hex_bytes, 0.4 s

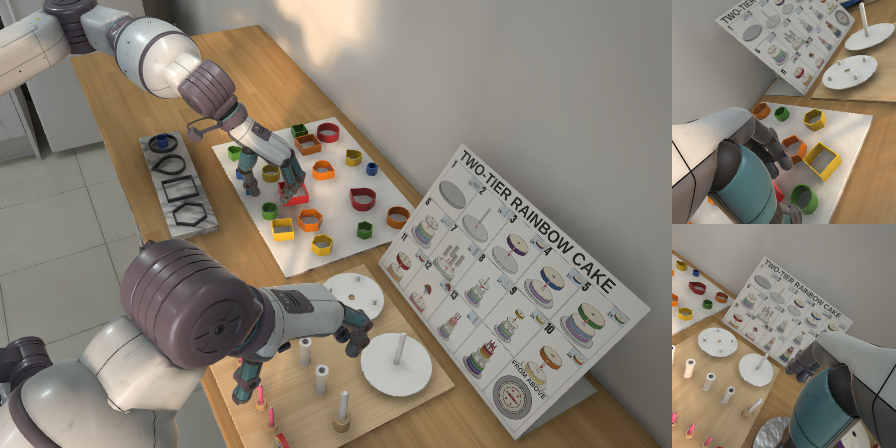R -14 583 352, 0 100 0, 84 0 54, 119, tips 21 -14 152, 30 130 154, 6 130 155. L -96 777 882, 2 100 0, -99 2 12, 45, tips 22 -25 153, 34 -90 155, 9 -90 154. Base. Camera 1711, 4 70 71, 100 -6 0

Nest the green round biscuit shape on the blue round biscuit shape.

8008008008008008000008008008008008008008008008007F98228B08008008009FF800800800800800800800800800800800800
